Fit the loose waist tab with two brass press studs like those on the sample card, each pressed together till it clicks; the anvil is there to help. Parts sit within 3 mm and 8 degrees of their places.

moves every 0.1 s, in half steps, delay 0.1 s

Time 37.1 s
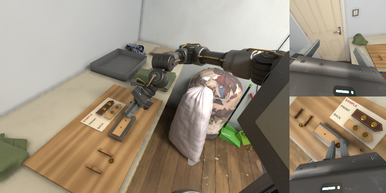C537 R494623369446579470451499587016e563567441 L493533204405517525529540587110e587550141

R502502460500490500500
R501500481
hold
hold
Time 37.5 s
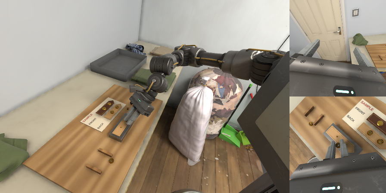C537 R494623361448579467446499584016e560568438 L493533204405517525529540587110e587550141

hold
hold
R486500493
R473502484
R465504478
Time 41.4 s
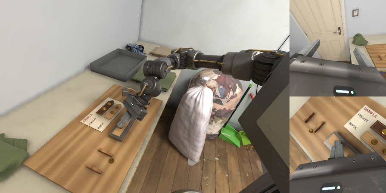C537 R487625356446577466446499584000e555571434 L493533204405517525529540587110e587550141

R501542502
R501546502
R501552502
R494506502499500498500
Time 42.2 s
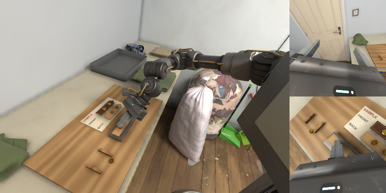C537 R486625356446576465446500584000e556572434 L493533204405517525529540587110e587550141

hold
R499500502
R501494502
R501486502
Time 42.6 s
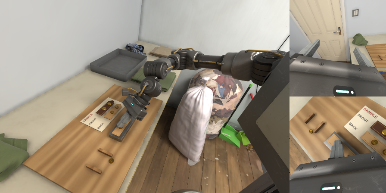C537 R487625357446577465446500584000e556571434 L493533204405517525529540587110e587550141

R500482500
hold
hold
R500500500
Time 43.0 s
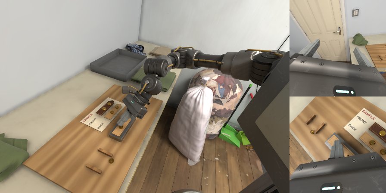C537 R487622357446577466446500584000e555570434 L493533204405517525529540587110e587550141

hold
hold
R499500490500492500510
R498498476500484500509
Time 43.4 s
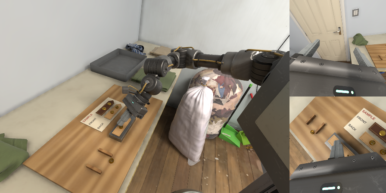C537 R487622357446577465446500584000e555570434 L493533204405517525529540587110e587550141

R495498458502474499500
R496498445502468499506
R495498441502464499500
R496498439500462500507
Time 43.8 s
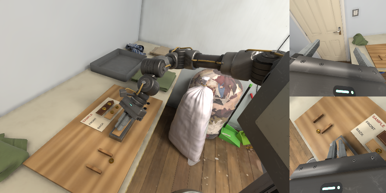C537 R486622348454577457431499572012e550570429 L493533204405517525529540587110e587550141

R496498439500460500500
R495498441499462498505
R496498443501462498500
R497498443502462499505
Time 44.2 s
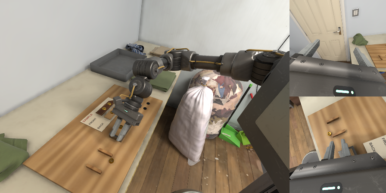C537 R485622335468578446414500551023e542569421 L493533204405517525529540587110e587550141

R497498443500462500500
R496500445500466500503
R497508455502470499500
R499518465502476499500
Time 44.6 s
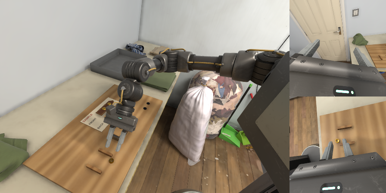C537 R484622323485578440403499524031e534567411 L493533204405517525529540587110e587550141

R499526480500486500500
R499526490500494500500
R501518498
hold
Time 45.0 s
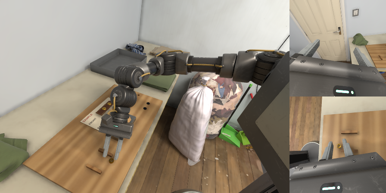C537 R484627320489579439402500517031e533569407 L493533204405517525529540587110e587550141

hold
hold
R500516500
R500532500
R500534500
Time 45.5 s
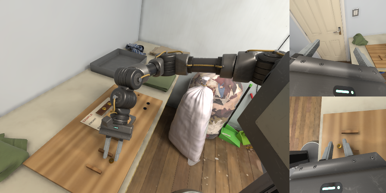C537 R484630320489579439402500518031e533570407 L493533204405517525529540587110e587551141

R498522501
hold
hold
R501500502
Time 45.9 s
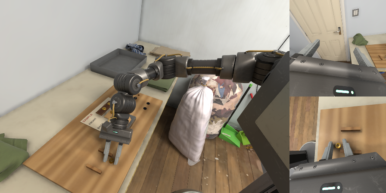C537 R484633320489579439402500518031e533572406 L493533204405517525529540587110e587550141

R501500502500500500469
hold
hold
hold
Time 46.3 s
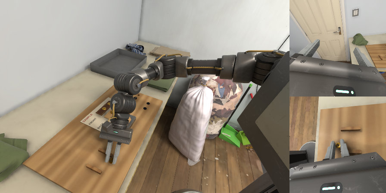C537 R484633320489579439402500518017e533572406 L493533204405517525529540587110e587551141

hold
R500500500
R500492500
R500478500
R502460506500502500500
R506446515500508500500
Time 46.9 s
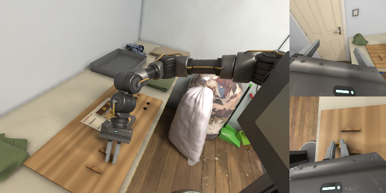C537 R484629320489579439402500518016e533570407 L493533204405517525529540587110e587551141

R510448530500516500500
R515466550500524500500
R519486565498532499500
R522498575498538499500
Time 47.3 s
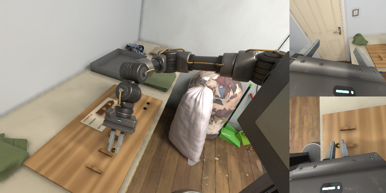C537 R486621327481579441405500531016e539568418 L493533204405517525530540587110e587551141

R523502579500540500500
R523504579500540500500
R523502579500540500500
R523504579500540500500
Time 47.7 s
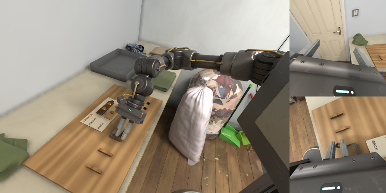C537 R491622344465578449417500556016e551569431 L493533204405517525530540587110e587551141

R523504579500540500500
R523506581500540500500e555488546
R523504579500538500500
R523502571500534500500
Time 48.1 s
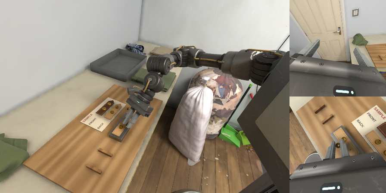C537 R495623360452578461437500577016e563567441 L493533204405517525530540587110e587551141

R519502557500530500500
R513502540500520500500
R506502523502512499500
hold
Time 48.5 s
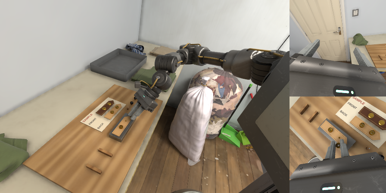C537 R499623371445578470452500588016e569566445 L493533204405517525529540587110e587551141

R501500502
R500500500
hold
R498500499
R486502493
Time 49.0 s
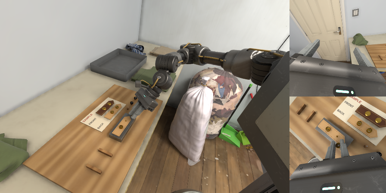C537 R499623371445579471453500588016e568566445 L493533204405517525529540587110e587551141

R471502485
R464502480
R466504482
R478508487
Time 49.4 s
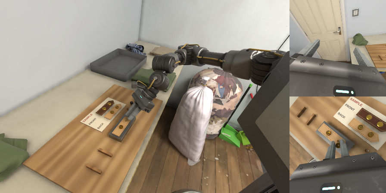C537 R493624368446579471453500588016e563568441 L493533204405517525529540587110e587550141

R490510494
R498512501
R500510500
hold
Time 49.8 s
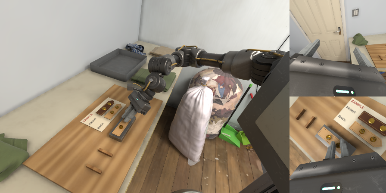C537 R491626367445579471453500588016e562569440 L493533204405517525529540587110e587550141

hold
hold
R500502500499500498511
hold
R500502500500500500500
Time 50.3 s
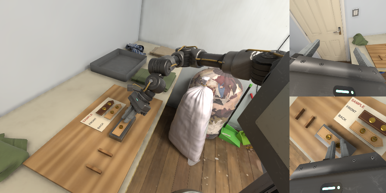C537 R491626367446579471453500588020e562569440 L493533204405517525529540587110e587551141

R500500500
R500496500
R500492500
R500488500
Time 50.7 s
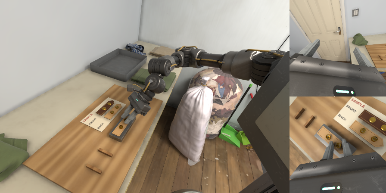C537 R491626367445579471453500588027e562569440 L493533204405517525529540587110e587551141

R500488500
R498492501
R498496501
R500498500
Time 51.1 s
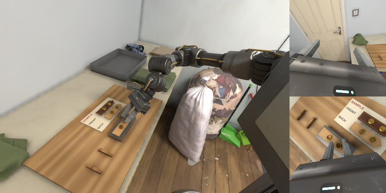C537 R491624367446579471453500588027e562568440 L493533204405517525529540587110e587551141

hold
hold
R500500500500500500473
hold
hold
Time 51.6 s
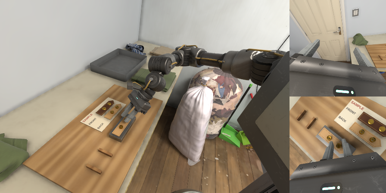C537 R491624367445579471453500588019e562568440 L493533204405517525529540587110e587551141

hold
hold
hold
R500502500
R500506500
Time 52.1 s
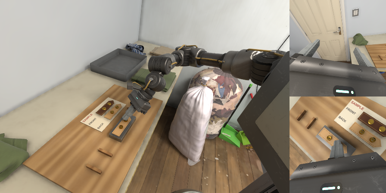C537 R491624367445579471453500588000e562568440 L493533204405517525529540587110e587551141

R500510500
R500512500
R502514501
R502518501
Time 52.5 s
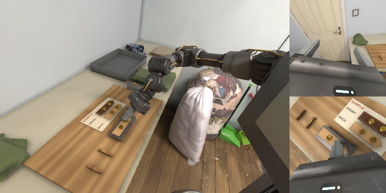C537 R491625367445578471453500588000e562569440 L493533204405517525529540587110e587551141

R501522502
R501526502
R501530502
R502536501
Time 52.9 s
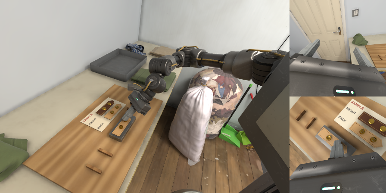C537 R491625367444577471453499588000e563570440 L493533204405517525529540587110e587551141

R502540501
R502544501
R500550500
R494506502499500498500
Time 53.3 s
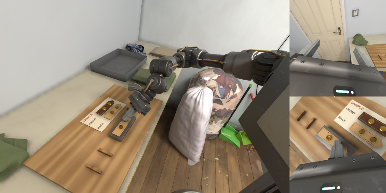C537 R491625367442576470453499588000e564571440 L494533204404516525529540587110e587551141

hold
hold
hold
hold
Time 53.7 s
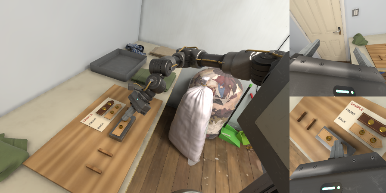C537 R490625367443576470453500588000e564570440 L493533204405517525529540587110e587550141

hold
R499500502
R502494501
R502486501
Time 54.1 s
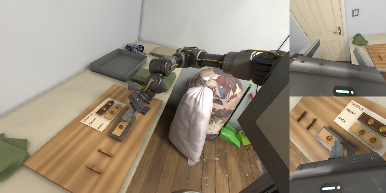C537 R490625367443577470453500588000e564570440 L493533204405517525529540587110e587550141

R502484499
R500488500 L502500499
hold
hold
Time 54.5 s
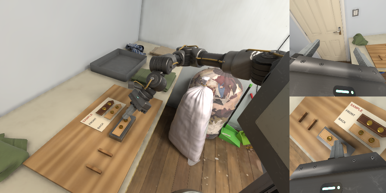C537 R491622367443577470453500588000e563568441 L493533204405517525529540587110e587551141

hold
R502484501
R507464502500500500521
R519442510
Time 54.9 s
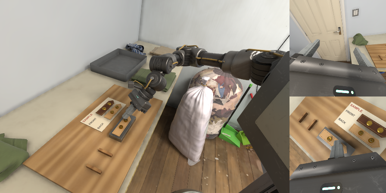C537 R491620367443577470453500588000e563567441 L493533204405517525529540587110e587551141

R533430516500500500540
R545424523500500500530
R551424528500500500533
R548434527
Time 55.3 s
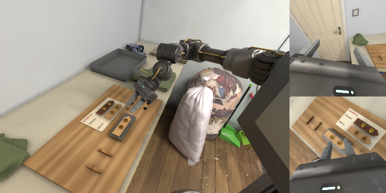C537 R498606371443576470453500589052e567557446 L493533204405517525529540587110e587551141

R541444522500500500511
R529460515
R519476510
R509488504
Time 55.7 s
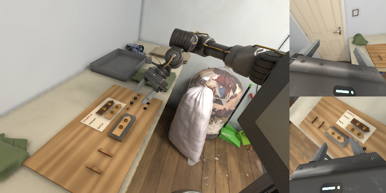C537 R505596375443576470454500589070e572551449 L493533204405517525529540587110e587551141

R502496501
hold
hold
hold
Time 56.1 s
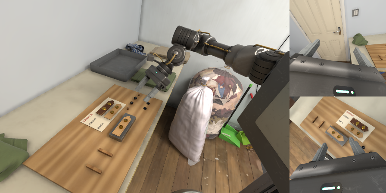C537 R506595376443576470453500588070e572550450 L493533204405517525529540587110e587551141

hold
hold
hold
hold
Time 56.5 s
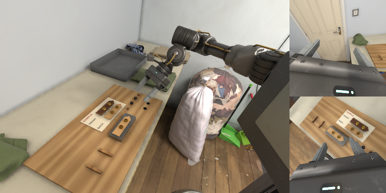C537 R506595376443576470453500588070e572550450 L493533204405517525529540587110e587551141

hold
hold
hold
hold
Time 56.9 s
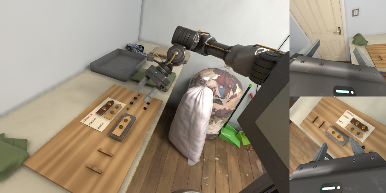C537 R506595376443576470453500588070e572550450 L493533204405517525529540587110e587551141

done
